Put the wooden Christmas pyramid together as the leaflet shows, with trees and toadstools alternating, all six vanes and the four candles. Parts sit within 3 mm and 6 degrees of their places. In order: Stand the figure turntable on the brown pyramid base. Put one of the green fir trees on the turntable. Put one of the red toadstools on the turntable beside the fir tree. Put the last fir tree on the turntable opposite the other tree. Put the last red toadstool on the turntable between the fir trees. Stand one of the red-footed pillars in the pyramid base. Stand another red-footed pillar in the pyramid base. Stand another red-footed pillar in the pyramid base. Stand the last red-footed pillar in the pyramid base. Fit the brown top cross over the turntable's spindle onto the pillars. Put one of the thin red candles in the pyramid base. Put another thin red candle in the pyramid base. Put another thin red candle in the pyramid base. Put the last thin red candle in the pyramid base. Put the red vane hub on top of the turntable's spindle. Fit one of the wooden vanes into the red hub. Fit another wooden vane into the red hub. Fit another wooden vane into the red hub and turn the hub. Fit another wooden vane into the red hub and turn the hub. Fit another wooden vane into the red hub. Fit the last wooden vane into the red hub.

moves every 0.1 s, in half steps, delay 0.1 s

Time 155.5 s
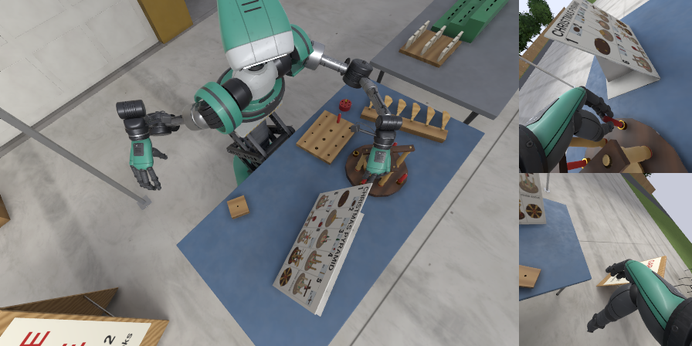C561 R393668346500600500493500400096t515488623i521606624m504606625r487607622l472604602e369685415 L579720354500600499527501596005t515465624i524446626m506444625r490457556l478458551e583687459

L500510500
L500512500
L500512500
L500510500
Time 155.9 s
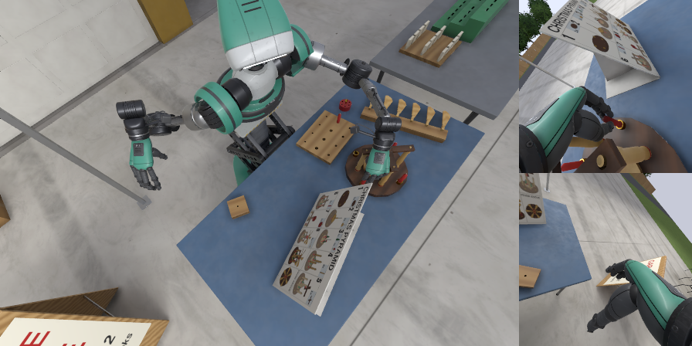C561 R393668346500600500493500400096t515488623i521606624m504606625r487607622l472604602e369685415 L579722354500600499527501596005t515465624i524446626m506444625r490457556l478458551e583688459

L500510500
L500510500
L500508500
L500504500
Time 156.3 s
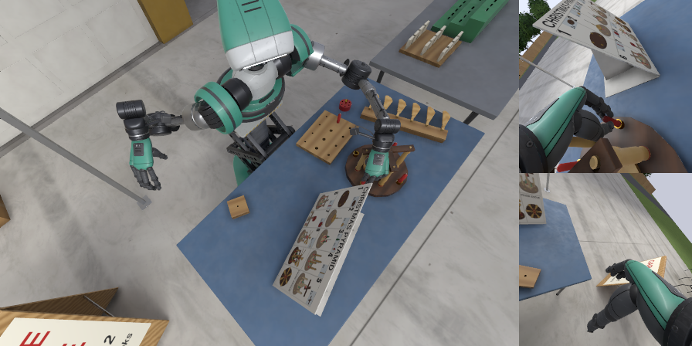C561 R393668346500600500493500400096t515488623i521606624m504606625r487607622l472604602e369685415 L579724354500600499527501596005t515465624i524446626m506444625r490457556l478458551e582689459

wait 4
L500502500
hold
hold
L499502502500502500500t501493498i499503498m500504498
Lt500499500i500501500m500501500
L500502500500502500500t500501500i500499500m500499500
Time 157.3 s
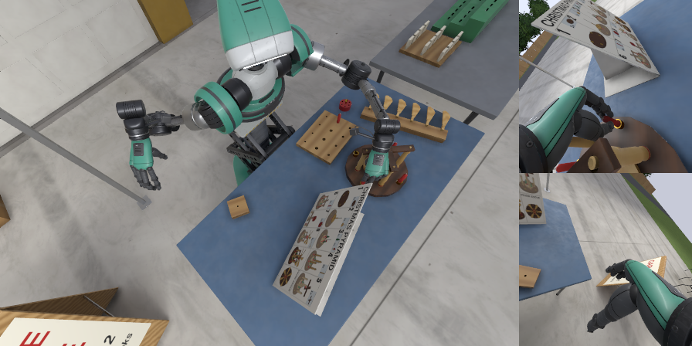C561 R393668346500600500493500400096t515488623i521606624m504606625r487607622l472604602e369685415 L579724354500600499527501596005t515465624i524446625m506444625r490457556l478458551e582689459

Lt500501500i500499500m500498500
Lt500502500i500498500m500498500
Lt500502500i500497500m500497500
Lt500506500i500490500m500492500r500502502l500501502
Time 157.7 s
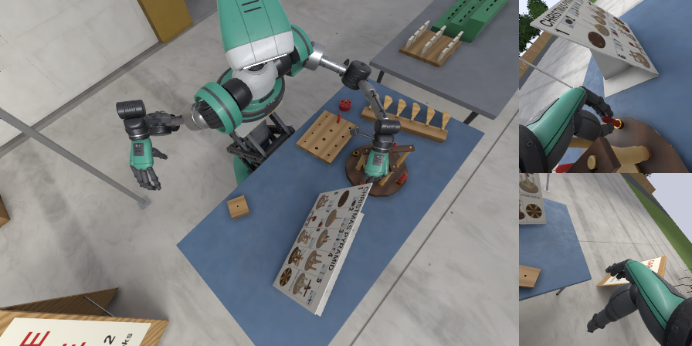C561 R393668346500600500493500400096t515488623i521606624m504606625r487607622l472604602e369685415 L579725354500600499528501596010t515468624i524444626m506442625r490457556l478458551e582689459

Lt500504500i500492500m500494500r500501504l500501503
Lt500502500r500503505l501503504
Lr500501506l501501505
L500496500t500501500i500498500m500498500r500500504
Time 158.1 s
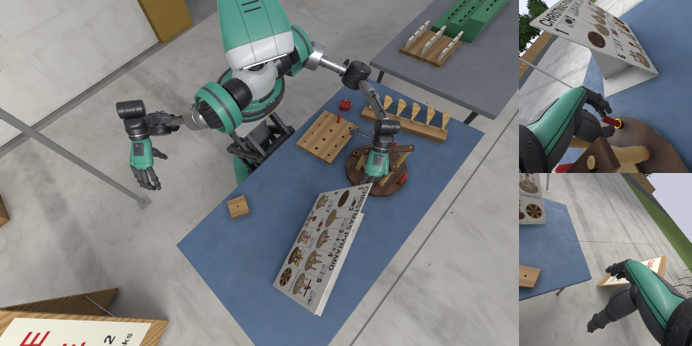C561 R393667346500600500493500400096t515488623i521606624m504606625r487607622l472604602e369685415 L579725354500600499528501596021t515472624i524435626m506435625r490459560l478460554e582689459

L500478500t500503500i500496500m500496500r500499503l500499503
L499454502i500497500r500500502l500500502
L498432504500504500500r500500502
L499416506500508500500
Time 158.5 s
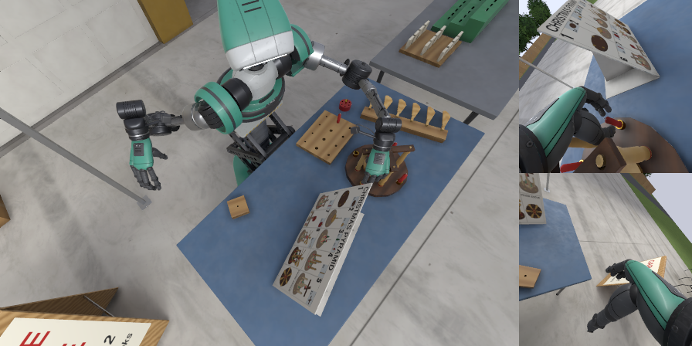C561 R393667346500600500493500400096t515488623i521606624m504606625r487607622l472604602e369685415 L579721354500600499528501596027t515474624i524432626m506432625r490459564l478460558e583688459

L496404518500514500500r500500501e512456497
L495398535500518500500
L490410564502520501500
L487428586502520501500
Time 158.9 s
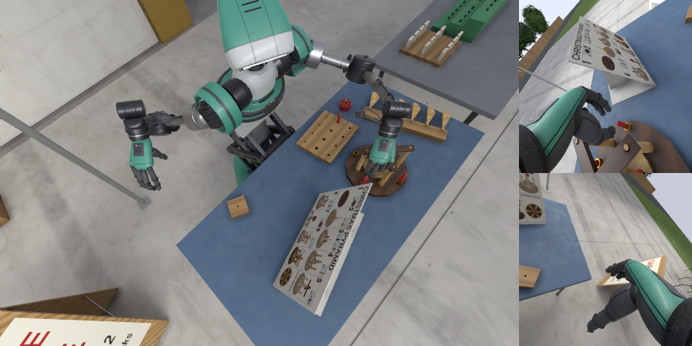C561 R393668346500600500493500400096t515488623i521606624m504606625r487607622l472604602e369685415 L578703357500600499536501593028t515475624i524432626m506431625r490459566l478461559e585680459

L485454603502522501500
L484476611502522501500
L483498618502524501500
L485512619502524501500
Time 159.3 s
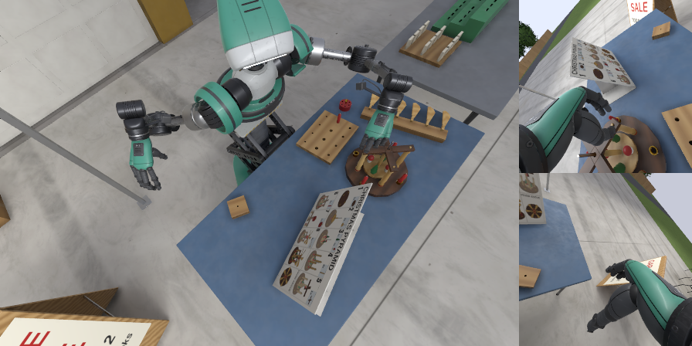C561 R393668346500600500493500400096t515488623i521606624m504606625r487607622l472604602e369685415 L575692376500600499549501587028t515475624i524432626m506431625r490459566l478461559e588679472

L486524617504524502500e495500606
L487530615504524502500
L488536613504524502500
L488542611502524501500
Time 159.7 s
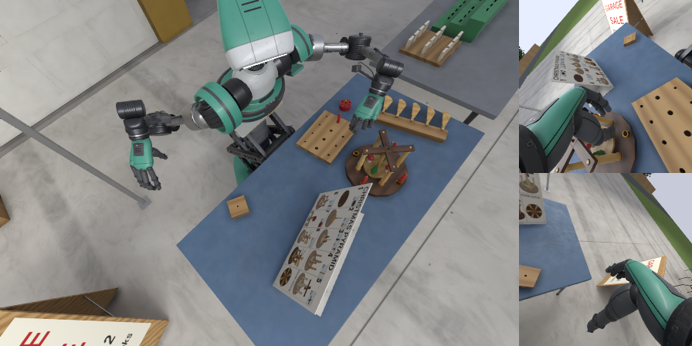C561 R393667346500600500493500400096t515488623i521606624m504606625r487607622l472604602e369685415 L572695399500600499563500578028t515475624i524432626m506431625r490459566l478461559e588679493

L489546610502524501500
L490548608502522501500
L491554606504522502500
L493558602504520502500
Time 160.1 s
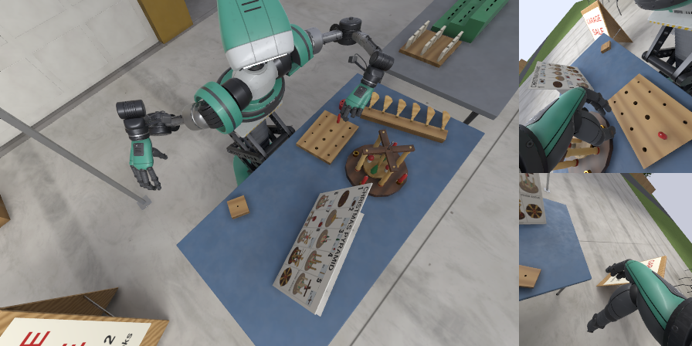C561 R393667346500600500493500400096t515488623i521606624m504606625r487607622l472604602e369685415 L570704421500600499574500567028t515475624i524432626m506431625r490459566l478461559e581673516

L495564583502516501500
L496562562502512501500
L498544534502508501500
L499522517
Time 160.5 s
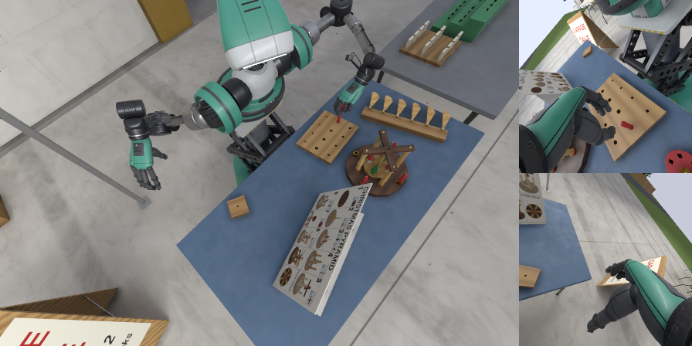C561 R393667346500600500493500400096t515488623i521606624m504606625r487607622l472604602e369685415 L569716438500600500581500558028t515475624i524432626m506431625r490459566l478461559e572659529

L500508504500502500500
hold
L500500500
hold
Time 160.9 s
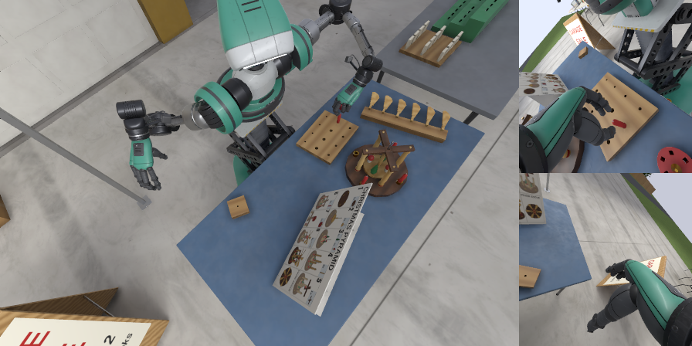C561 R393667346500600500493500400096t515488623i521606624m504606625r487607622l472604602e369685415 L569719440500600501583500556028t515475624i524432626m506431625r490459566l478461559e571658530

hold
L500520500t500495500i500506500m500505500
L500538500
L500550500502500501500t500495500i500506500m500505500
L501546498t500496500i500506500m500505500
L501530498t500496500i500506500m500505500
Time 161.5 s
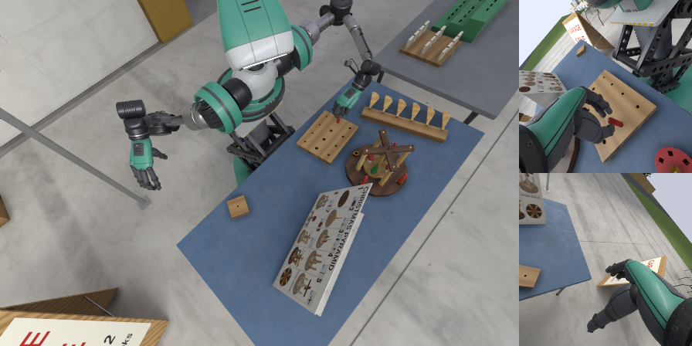C561 R393668346500600500493500400096t515488623i521606624m504606625r487607622l472604602e369685415 L568725440500600501583500556018t515470624i524438626m506436625r490459566l478461559e572659529

Lt500496500i500506500m500505500
Lt500495500i500506500m500505500
Lt500495500i499507500m500506500
Lt500497499i499503499m500502499
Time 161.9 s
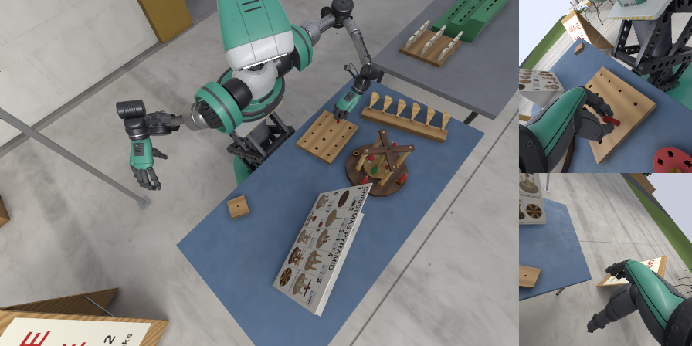C561 R393667346500600500493500400096t515488623i521606624m504606625r487607622l472604602e369685415 L569729440500600501583500556008t515466625i524444626m506442626r490459566l478461559e572661528

Lt501493497i499503498m500503498r500500499l501500499
Lt501487495i499504497m500504497r500500497l501500497
hold
Li498506498r500500497l501500497
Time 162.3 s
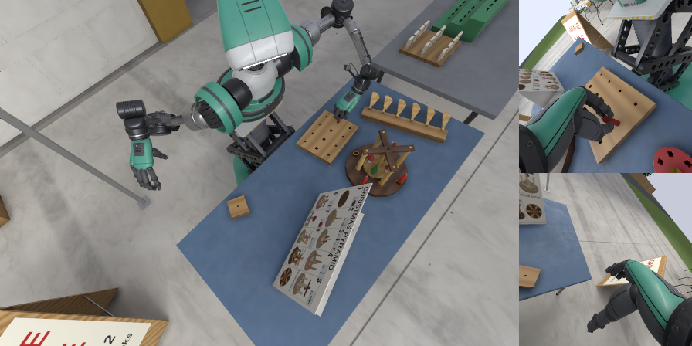C561 R393668346500600500493500400096t515488623i521606624m504606625r487607622l472604602e369685415 L569729440500600501583500556006t515465624i524446626m507443625r490459564l479461558e572661529

Lm499506497r500500497
Lt501490497l500500498
Lr500500497l500500498
hold
